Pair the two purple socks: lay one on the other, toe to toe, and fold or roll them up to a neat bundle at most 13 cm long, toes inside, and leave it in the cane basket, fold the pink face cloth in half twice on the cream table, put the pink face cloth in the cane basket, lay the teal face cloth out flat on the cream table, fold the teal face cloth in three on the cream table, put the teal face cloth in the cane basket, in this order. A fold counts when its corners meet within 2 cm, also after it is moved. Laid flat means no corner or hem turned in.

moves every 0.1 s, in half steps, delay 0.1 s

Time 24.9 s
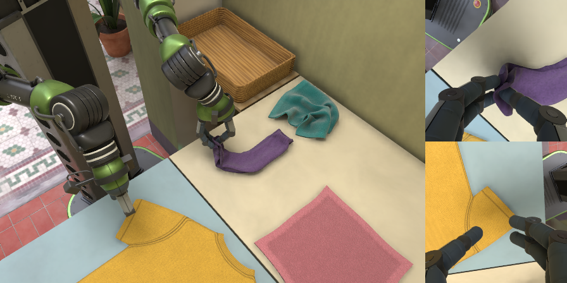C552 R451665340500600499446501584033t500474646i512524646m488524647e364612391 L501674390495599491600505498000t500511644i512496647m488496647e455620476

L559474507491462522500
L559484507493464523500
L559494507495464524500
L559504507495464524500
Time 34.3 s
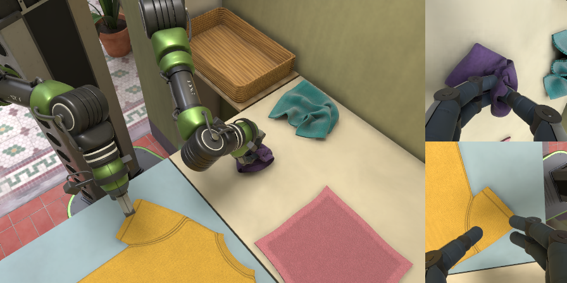C552 R451665340500600499446500584033t500474646i512524646m488524647e364612392 L525680385534588532564453560000t500508645i512494646m488494646e469613434

L500502500
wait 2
Lt500489495i500508497m500508497
L498502499t500498498i500499499m500499499
Lt500509499i500490500m500490500
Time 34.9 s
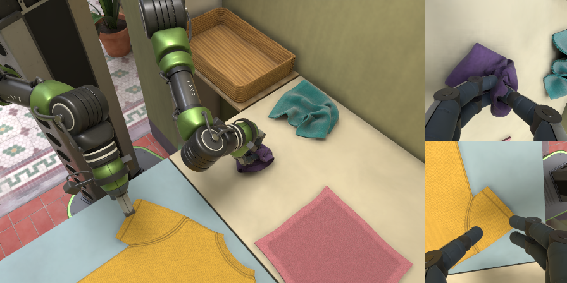C552 R451665340500600499446500584033t500474646i512524646m488524647e363612392 L525680385534588532564453560000t500508645i512494646m488494646e469613434

Lt500513500i500487500m500487500
Lt500514501i500486501m500486501
Lt500508501i500492501m500492501
Lt500503500i500497500m500497500
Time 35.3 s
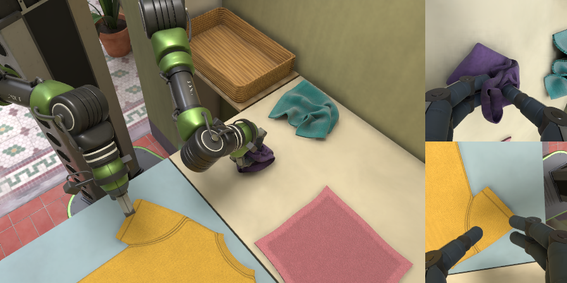C552 R451665340500600499446500584033t500474646i512524646m488524647e363612392 L525680385534588532564453560019t500519645i512483646m488483646e469613434

hold
hold
L498502499
L495502497
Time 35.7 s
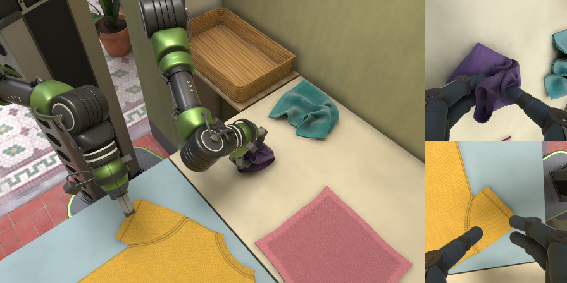C552 R451665340500600499446500584033t500474646i512524646m488524647e363612392 L525680385534588532564453560025t500522645i512480646m488480646e469613434

L493502496
L490500493498500504500
L487498489494500508500
L483492485487500514500
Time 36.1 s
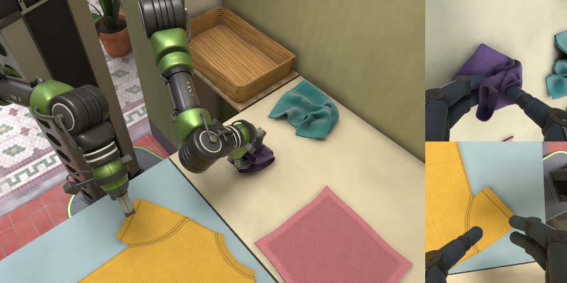C552 R451665340500600499446500584033t500474646i512524646m488524647e364612392 L524680384533589532565454561025t500522645i512480646m488480646e469613433

L477482482478500523500
L486468491469500532500t500502500i500498500m500498500
L510454512463500540500
L540458537458502546500t500506500i500493500m500493500
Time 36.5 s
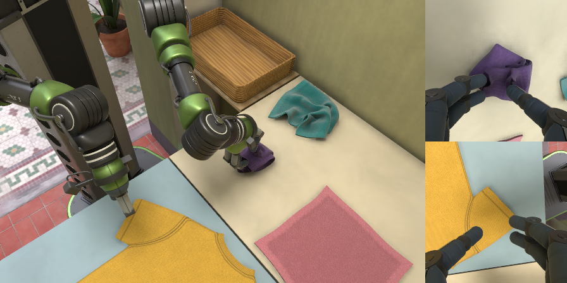C552 R451665340500600500446500584033t500474646i512524646m488524647e363612392 L521676381520596519570473566026t500522645i512479646m488479646e469614437

L570480563453502551500
L577504571455502547500t500506500i500493500m500493500
L570518563462500537500
L546520542474500525500
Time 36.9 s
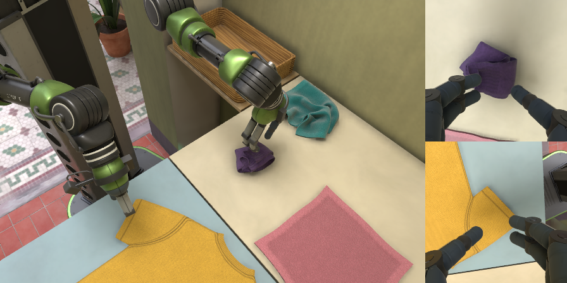C552 R451665340500600499446500584033t500474646i512524646m488524647e364612392 L531673390490599491573513567039t500528645i512473646m488473646e471617450

L523514522
L507506508
hold
hold
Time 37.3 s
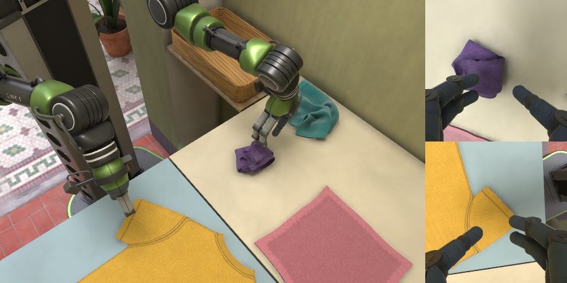C552 R451665340500600499446500584033t500474646i512524646m488524647e363612392 L536675394482597483571525566042t500530645i512471646m488471646e473618453

hold
L495512496t500501500
L493522492t500502500i500499500m500499500
L487538485501500498500
L485550481
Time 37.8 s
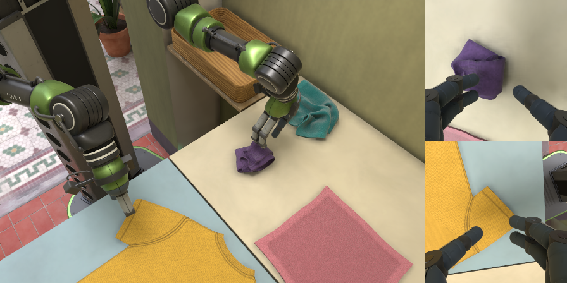C552 R451665340500600499446500584033t500474646i512524646m488524647e363612392 L535676393482597484571524566043t500530645i512471646m488471646e473618453

L486554482501500498500
L490548488
L495536493
L496524498
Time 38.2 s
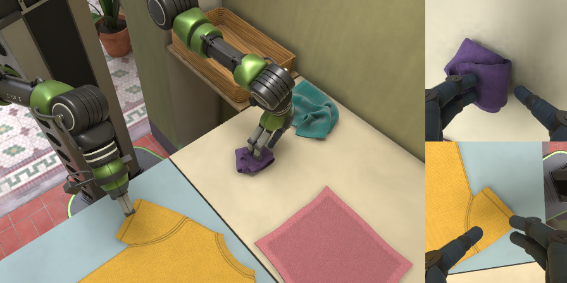C552 R451665340500600499446500584033t500474646i512524646m488524647e363612392 L533685390483597484572523566044t500531645i512470646m488470646e473617451

L498514499
hold
hold
Li500499501
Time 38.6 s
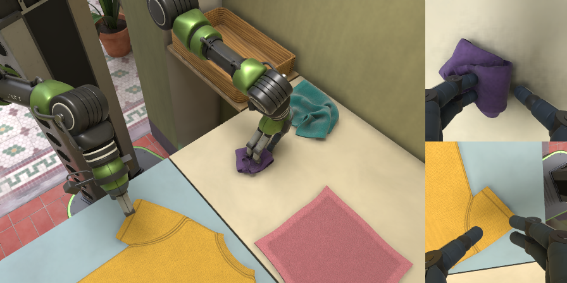C552 R451665340500600499446501584033t500474646i512524646m488524647e364612392 L533687390483597484572523566044t500531645i512470646m488470646e473617451

Lt500501501m500499501
Lt500497501i500503501m500503501
L496506498t500496500i500505500m500505500
L495506497t500495500i500506500
L493506496t500495500i500506500m500506500
L493506496t500496500i500506500m500505500
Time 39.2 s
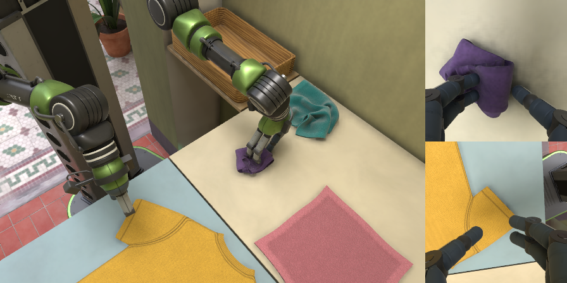C552 R451665340500600499446501584033t500474646i512524646m488524647e363612392 L533687389483597484572523566038t500528645i512473647m488472647e473617451

L493506496t500496500i500506500m500505500
L493506496t500495500i500506500m500505500
L493506496i500506500m500505500
L493506496t500495500i500506500m500505500
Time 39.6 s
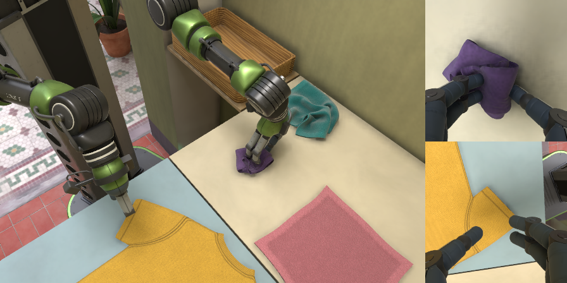C552 R451665340500600499446501584033t500474646i512524646m488524647e363612392 L531687388483597484572523566029t500523645i512478647m488477647e473617451

L493506496t500495500i500506500m500505500
L493506496t500495500i500506500m500505500
L493508496t500495500i500506500m500505500
L493508496t500495500i500506500m500505500
